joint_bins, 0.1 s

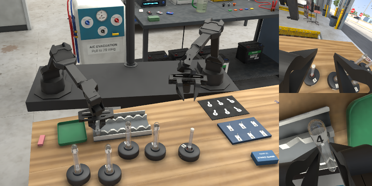R joints 29 44 58 8 95 -156, 473 -211 880, -31 -2 -95, 7 -100 0, 21. L joints 38 23 73 -57 32 -115, 618 153 1110, 92 -15 -37, -16 -99 1, 38. Camera 1476 -138 1713, -83 10 -55, 11 99 1

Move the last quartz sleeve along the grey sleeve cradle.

128 128 128 128 129 128 68 128 128 128 128 128 128 145
